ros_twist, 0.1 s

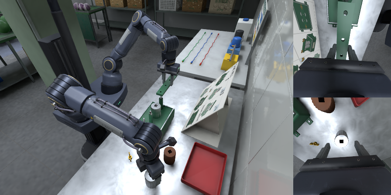R 618 -293 110, 0 0 -100, 86 -51 0, 80. L 493 158 197, 0 0 -100, -100 2 0, 36. Base. Camera 757 -508 710, -40 64 -66, 87 48 -6

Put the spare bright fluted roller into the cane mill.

right_twist: {linear: {x: -0.002, y: 0.009, z: -0.123}, angular: {x: 0.00, y: 0.00, z: -0.13}}
right_gripper: {position: 0.080}
left_twist: {linear: {x: 0.000, y: 0.000, z: 0.000}, angular: {x: 0.00, y: 0.00, z: 0.00}}
left_gripper: {position: 0.025}
cmd_vel: {linear: {x: 0.000, y: 0.000}, angular: {z: 0.00}}
